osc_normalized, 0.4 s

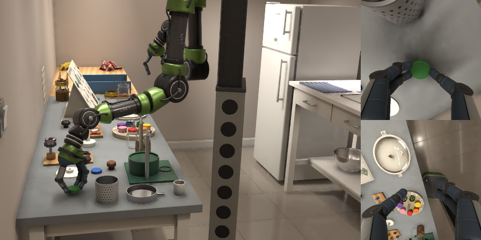R 277 -416 263, 0 0 -100, -98 -18 0, 56, tips 0 -37 145, 12 36 147, -12 36 146. L 389 515 26, 0 -2 -100, 51 86 -2, 32, tips 0 24 144, 12 -25 146, -12 -24 146. Base. Camera -129 1826 665, 12 -95 -28, -99 -13 3

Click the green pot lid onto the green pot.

[0.000, 0.000, 0.000, 0.000, 0.000, 0.000, 0.11, 0.000, 0.000, 0.000, 0.000, 0.000, 0.000, 0.000, 0.000, 0.000, 0.025, -0.449, 0.346, 0.001, 0.001, -0.065, 0.72, 0.000, 0.000, 0.000, 0.000, 0.000, 0.000, 0.000, 0.000, 0.000, 0.000, 0.000, 0.000]
